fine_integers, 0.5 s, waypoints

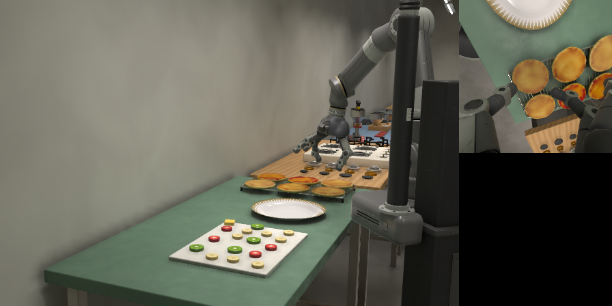R 522 53 144, 13 8 -99, 85 50 16, 65, tips 0 -48 174, 30 124 157, 0 40 169, -30 124 157. Base. Camera -1219 970 510, 94 -29 -17, -29 -96 1
52223,5339,14411,15146,26560,2101,6523,0,-4815,17437,3034,12427,15669,0,4038,16937,-3034,12428,15669,0,0,0

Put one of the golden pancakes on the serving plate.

51644,5697,12309,19265,22926,2417,3845,0,-3284,16894,3034,11614,16422,0,2366,16530,-3034,11615,16421,-2,0,-2
